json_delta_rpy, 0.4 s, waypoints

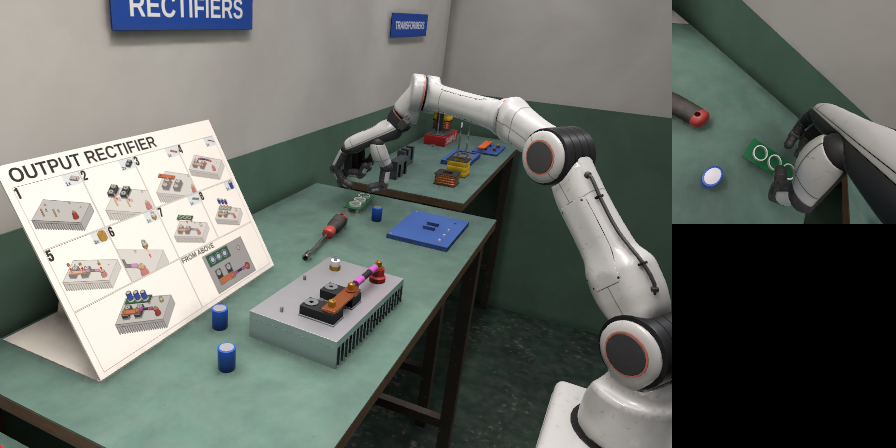R 745 -308 39, -1 -1 -100, 99 15 -1, 20, tips 24 37 155, 24 96 156, 9 62 105, -14 57 94, -30 55 85. Base. Camera 155 950 476, 43 -83 -36, -88 -48 6

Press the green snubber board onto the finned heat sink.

{"arm": {"position": {"x": -0.3, "y": -0.2, "z": -6.7}, "rotation": {"roll": -0.1, "pitch": -0.1, "yaw": -0.1}, "thumb": {"thumb_x": 0.0, "thumb_y": 0.3, "thumb_z": 0.0}, "index": {"index_x": -0.1, "index_y": 0.0, "index_z": -0.1}, "middle": {"middle_x": -0.8, "middle_y": 0.6, "middle_z": 0.3}, "ring": {"ring_x": 0.0, "ring_y": 0.0, "ring_z": 0.2}, "little": {"little_x": 0.7, "little_y": 0.1, "little_z": -0.8}}, "base": {"forward": -0.1, "left": -0.2, "turn_left": 0.0}}
